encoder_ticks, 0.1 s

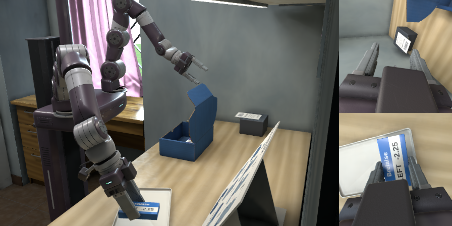R joints 49 62 -6 73 35 43 -85, 501 -566 74, 43 10 -90, 20 -98 -1, 50. L joints 8 13 -11 144 -31 -25 -69, 502 199 277, 83 -10 -54, -54 7 -84, 65. Torso joints 686. Base. Camera 797 -1186 535, -29 91 -30, 95 30 -2
2608,2758,1981,2878,2449,2535,1079,50,2139,2191,1925,3682,1693,1764,1258,65,686,0,0,2048

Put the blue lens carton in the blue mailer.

2579,2666,2009,2991,2480,2477,1078,40,2140,2191,1925,3682,1690,1763,1260,65,686,0,0,2048
